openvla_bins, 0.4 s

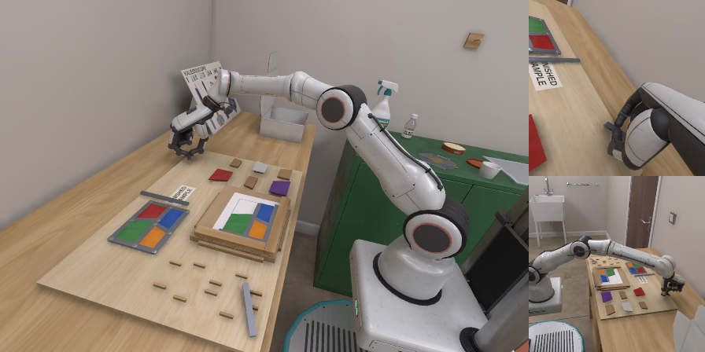R -276 -73 943, -12 85 51, -95 6 -32, 0, tips 24 56 154, 26 79 156, 9 62 92, -14 58 82, -31 59 74. Base. Camera 484, 12 -85 -51

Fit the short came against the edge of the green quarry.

130 126 125 127 136 132 0 128 129 128 128 127 128 128 128 128 128 129 127 128 128 128 128 128 128
